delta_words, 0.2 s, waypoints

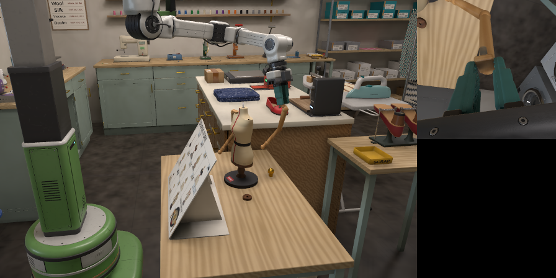R 292 317 1257, 16 96 -23, 83 -1 56, 21. Base. Camera 654, 0 35 94, 100 1 0

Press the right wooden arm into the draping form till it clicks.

R left 36 down 3 near 40 tipnear 8 cw 5 tipright 5 close 21 B500500500
